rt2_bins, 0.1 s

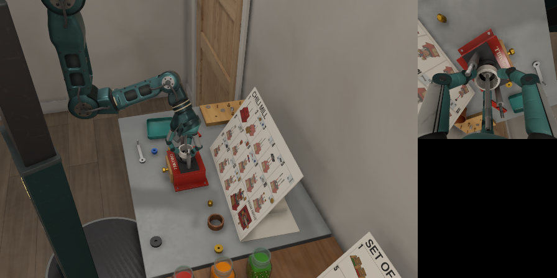R 312 -180 120, -1 1 -100, -18 98 1, 44, tips 0 -31 152, 26 15 152, -26 15 152. Base. Camera -202 -985 1025, 45 59 -67, 81 -58 3

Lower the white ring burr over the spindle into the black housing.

0 128 128 128 128 128 128 204 128 128 128 128 128 128 128 128 128 128 128 128
